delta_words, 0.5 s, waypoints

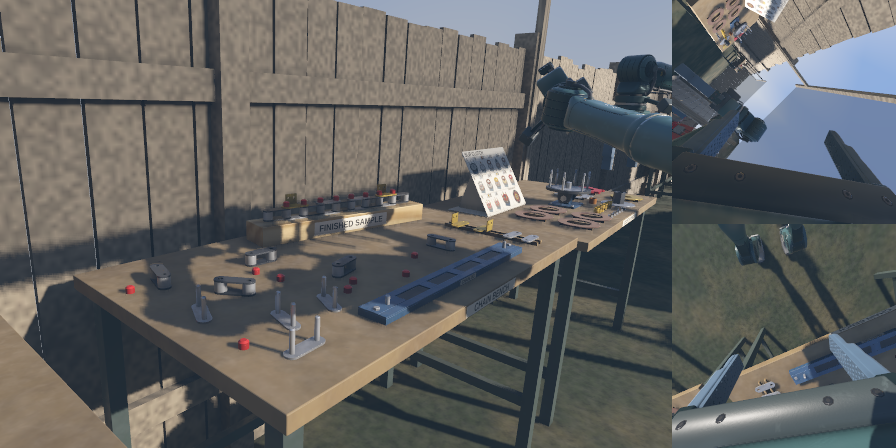R 667 123 1126, 0 100 0, -82 0 -58, 110. L 456 -26 1000, 40 -13 91, -60 -79 15, 110. Base. Camera 417, 1 25 97, 100 -3 0

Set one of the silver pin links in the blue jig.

R right 0 L right 40 down 110 near 23 tipnear 10 cw 20 tipleft 37
